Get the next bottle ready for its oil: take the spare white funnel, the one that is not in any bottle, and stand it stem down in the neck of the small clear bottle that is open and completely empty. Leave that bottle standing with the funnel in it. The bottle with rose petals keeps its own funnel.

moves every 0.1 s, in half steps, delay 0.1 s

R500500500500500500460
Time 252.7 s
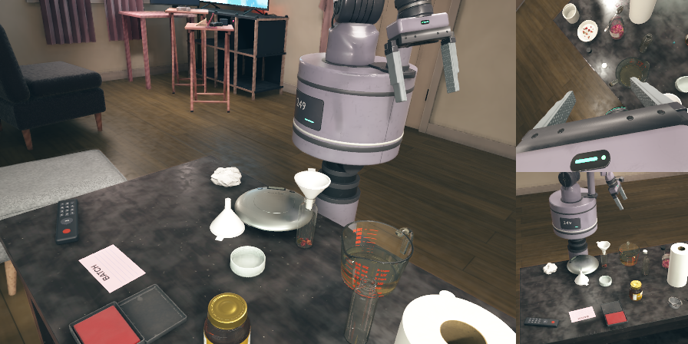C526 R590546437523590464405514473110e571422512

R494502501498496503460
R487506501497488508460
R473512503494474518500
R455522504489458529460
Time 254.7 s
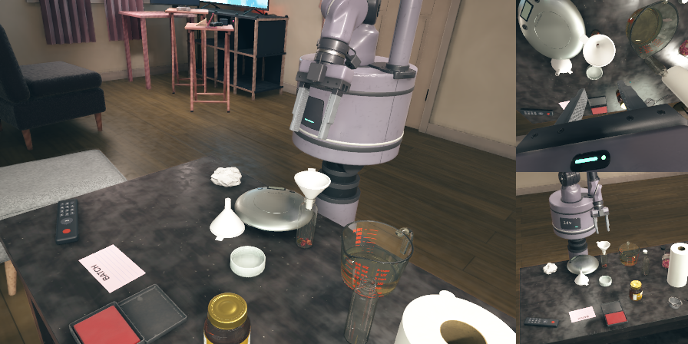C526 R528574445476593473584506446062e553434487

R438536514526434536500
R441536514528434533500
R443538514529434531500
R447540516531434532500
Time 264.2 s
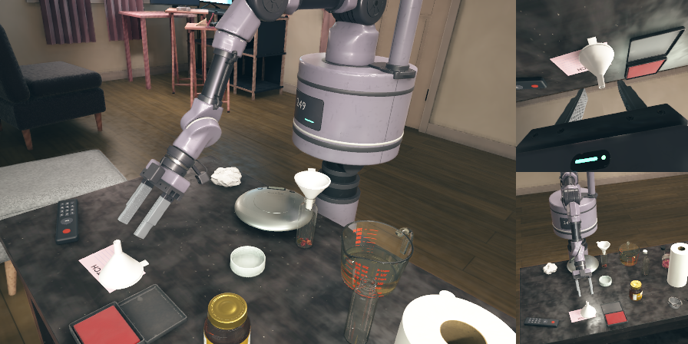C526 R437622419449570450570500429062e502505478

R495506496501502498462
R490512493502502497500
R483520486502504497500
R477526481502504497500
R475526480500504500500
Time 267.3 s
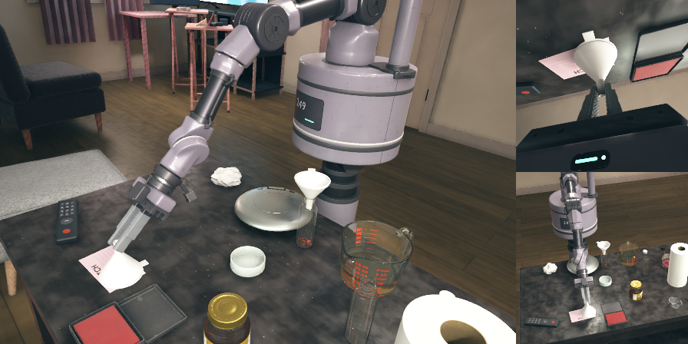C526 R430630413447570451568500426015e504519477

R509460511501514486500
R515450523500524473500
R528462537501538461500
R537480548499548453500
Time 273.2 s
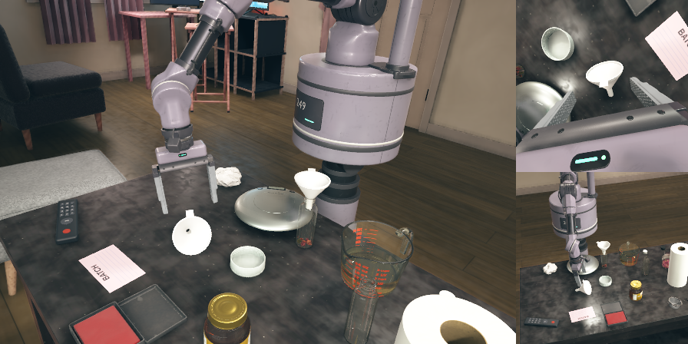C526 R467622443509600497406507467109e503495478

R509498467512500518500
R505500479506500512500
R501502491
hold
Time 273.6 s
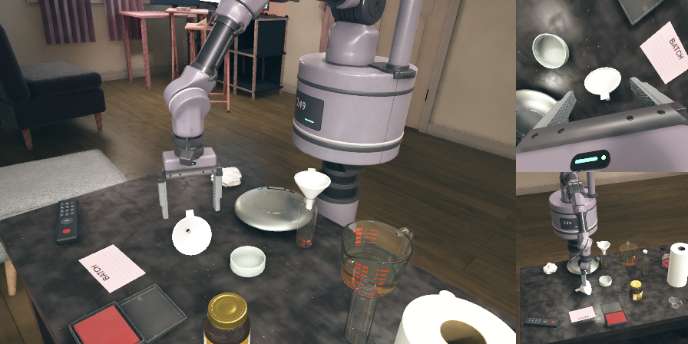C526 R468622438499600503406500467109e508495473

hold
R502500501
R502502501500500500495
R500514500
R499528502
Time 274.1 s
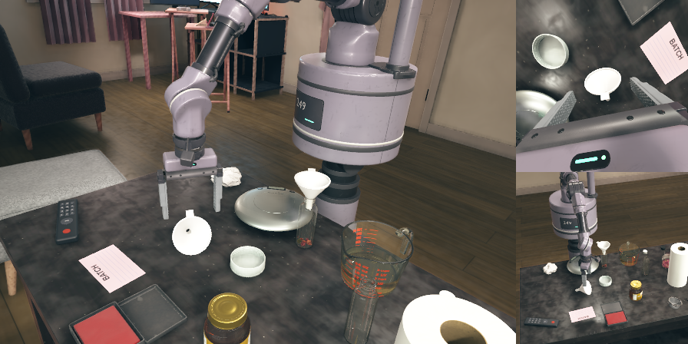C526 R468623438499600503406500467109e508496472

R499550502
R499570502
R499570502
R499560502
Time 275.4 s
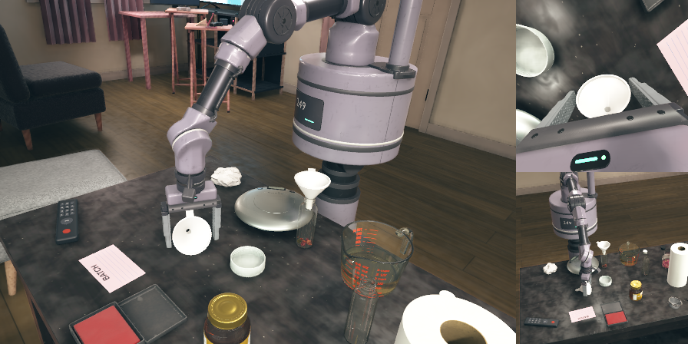C526 R468643438499600503406500467104e507516473

R500500500500500500497
hold
R500500500500500500497
hold
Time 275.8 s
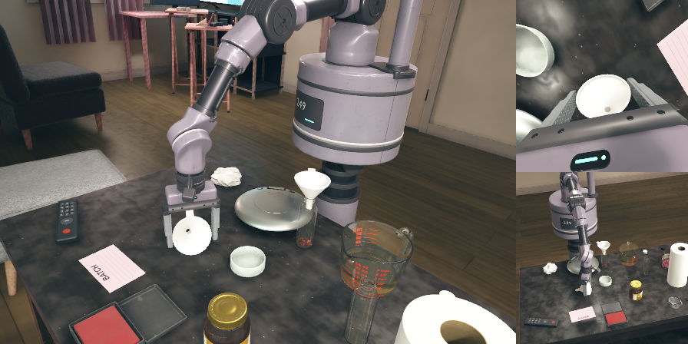C526 R468643438499600503406500467095e507516473

R500500500500500500497
hold
R500500500500500500497
hold
hold
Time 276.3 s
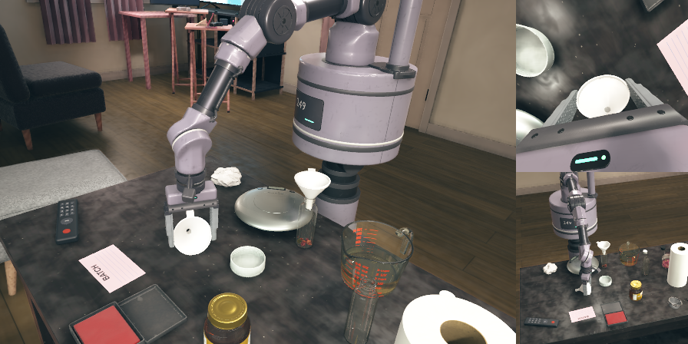C526 R468643438499600503406500467090e507516473

R500500500500500500497
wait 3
R501488498498502499500
R506476495496504495500
R519466487491504489500
R532464479488504482500
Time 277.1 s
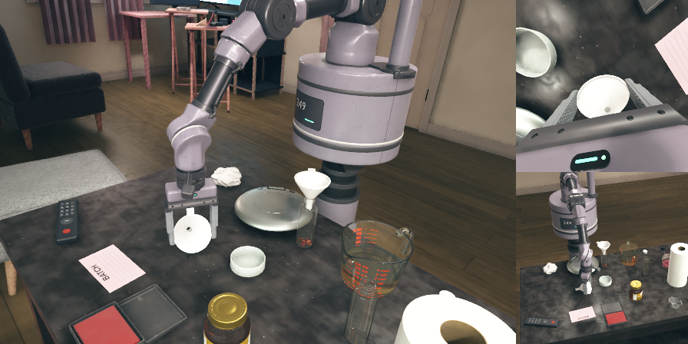C526 R469640438502600501405502468090e506511473

R530470479491502486500
R521482485493502490500
R513492492
hold
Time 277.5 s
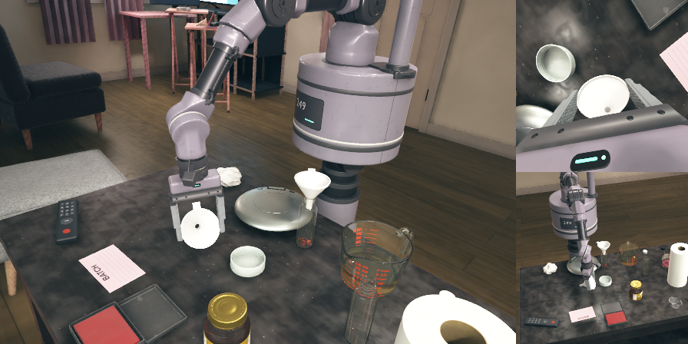C526 R474634434510599494405508470090e506507473

hold
hold
R506494495498500496500
R517486487494500491500
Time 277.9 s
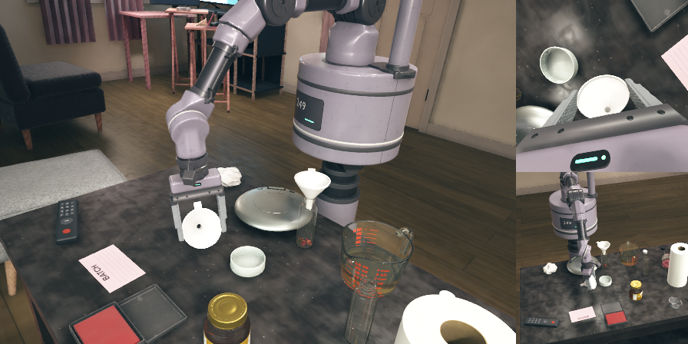C526 R475634433511599494405509470090e506506473

R534476477488502486500
R551468467484504481500
R560458457479506478500
R567454452476506475500
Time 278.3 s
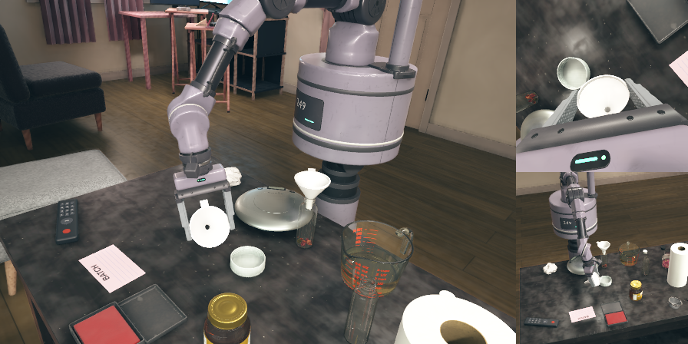C526 R483628427522596484406517471090e506500473

R571452450473506476500
R575450448471506475500
R576450446470506476500
R577448444469508478500
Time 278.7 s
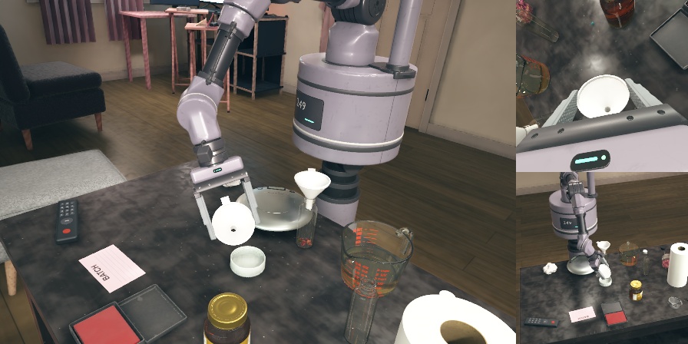C526 R499618416536586465408527471090e508493472

R578448443470510481500
R579448441471510482500
R579448441471510486500
R578448443471510489500
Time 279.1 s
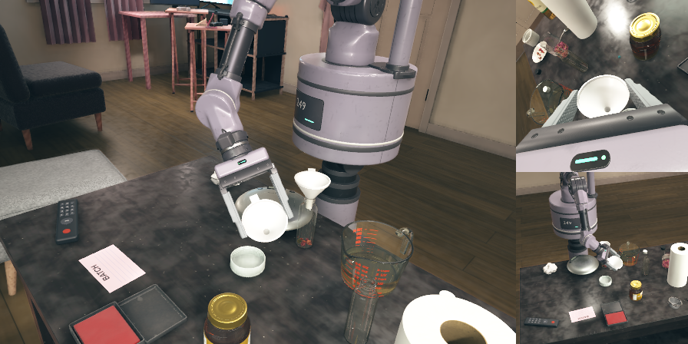C526 R516606404543572445410532471090e514487469

R578450443472510495500
R578450440474510499500
R578454443475510504500
R578456443474510509500
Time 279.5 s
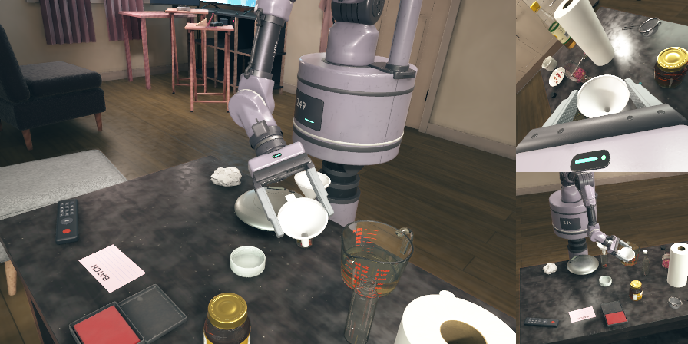C526 R533595391539559429408528472090e524481463

R578458443476510512500
R577466444478510516500
R569478449480510520500
R559490456483508520500
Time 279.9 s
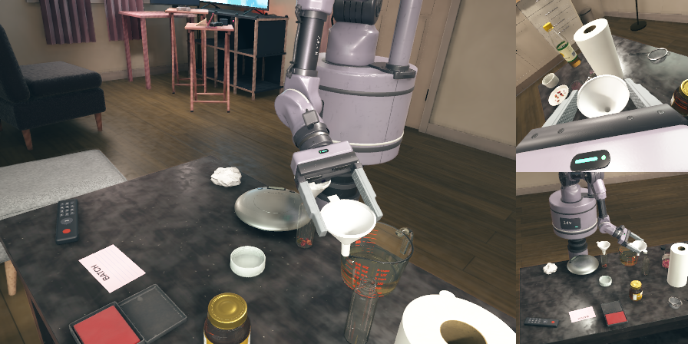C526 R549587379527550418404513476090e541477455

R540504472489506515500
R519514487494506508500
R506512495
R501506498499500502500
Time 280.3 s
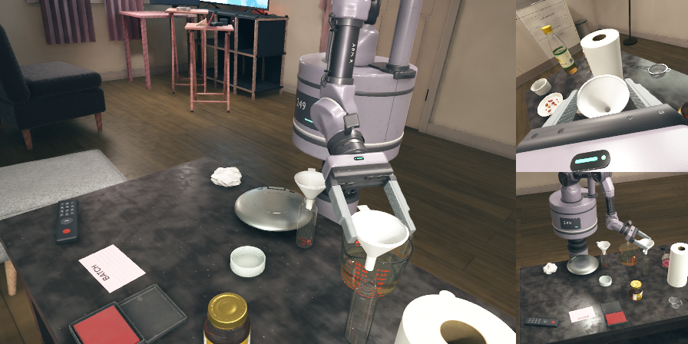C526 R556589373519546413402502480090e549480452

R500500500
hold
hold
hold
R501508498
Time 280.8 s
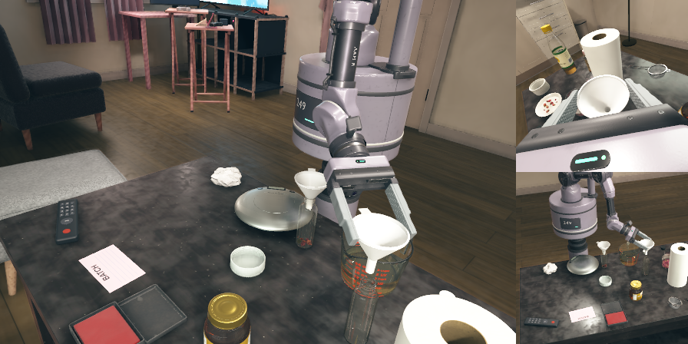C526 R556589373519546413402501480090e549480452

R501516496497500500500
R501524496
R500528500
R500526500
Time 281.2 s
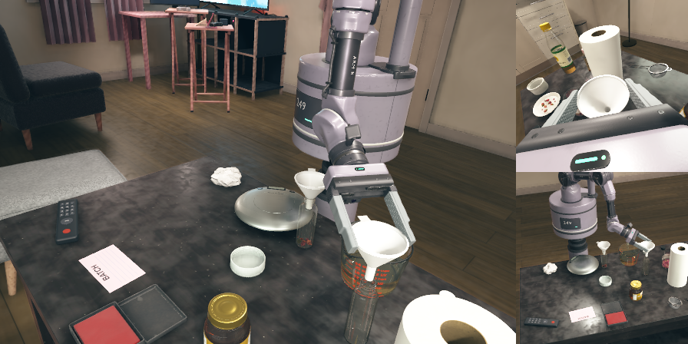C526 R556594372519545413402501479090e548485450

R500528500
R500528500
R500528500
R500522500
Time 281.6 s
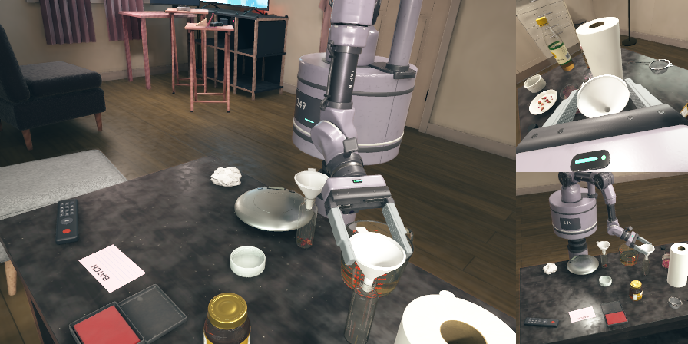C526 R556600372519545413402501479090e548491449

R500516500
hold
hold
hold
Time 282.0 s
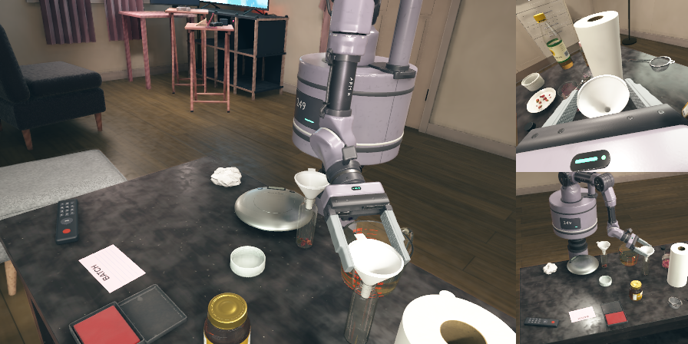C526 R556602372519545413402501479090e548493449

R500500500500500500518
hold
hold
hold
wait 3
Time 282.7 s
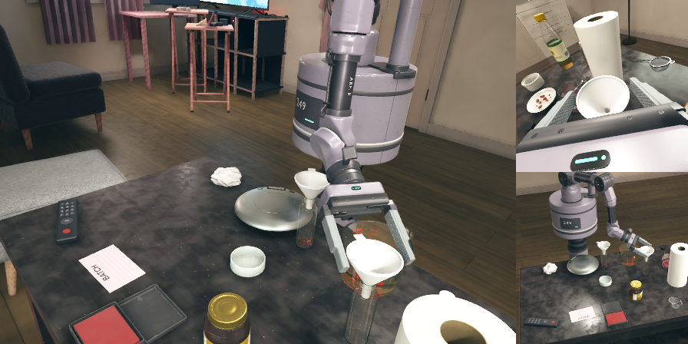C526 R556602372519545413402501479108e548493449

hold
R499492509
R496484519
R492472531
R490462542
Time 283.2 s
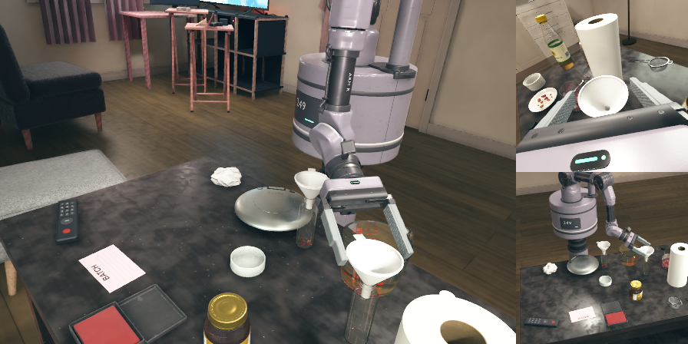C526 R555598376518545413402501480108e547489450

R490446552
R488434558
R488434558
R491440550
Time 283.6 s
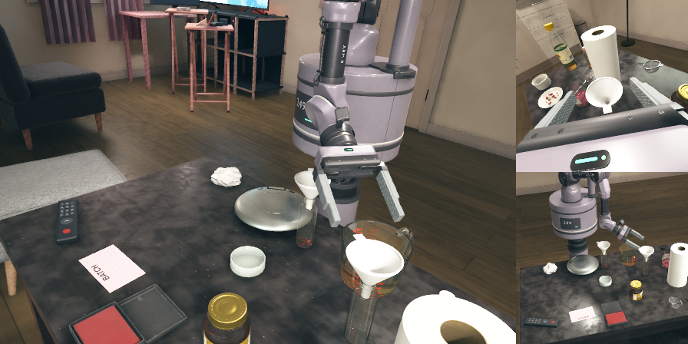C526 R553585389518545413402501480108e543475456

R494456535
R496472522
R497488510
hold
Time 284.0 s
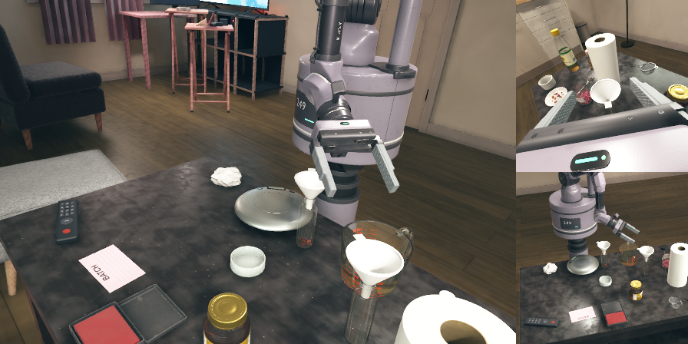C526 R552578394518545413402501480108e541468460

hold
hold
hold
hold
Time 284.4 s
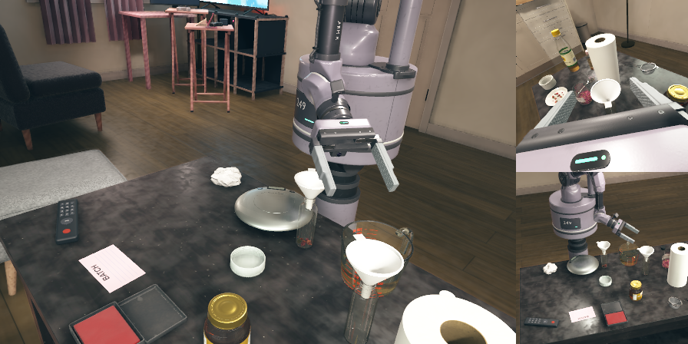C526 R552578394519545413402501480108e541468460

hold
hold
hold
hold
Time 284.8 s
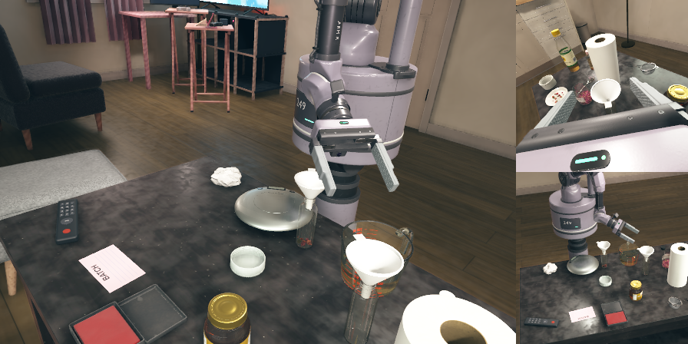C526 R552578394519545413402501479108e541468460

done
